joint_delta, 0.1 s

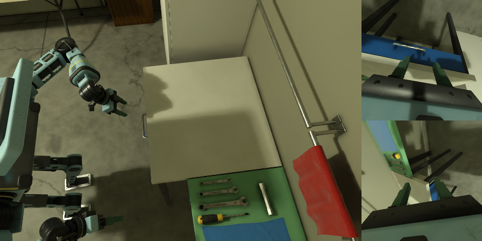R joints 132 81 -77 138 70 -73 -32, 494 -315 251, 71 10 -70, -70 0 -71, 60. L joints 122 53 -81 126 61 -85 71, 538 212 149, 52 -3 -85, 4 100 -1, 60. Torso joints 254. Base. Camera 732 -425 1212, 6 44 -90, 99 -16 -1

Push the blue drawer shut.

R500500500500500499500500 L516552523535542487476500
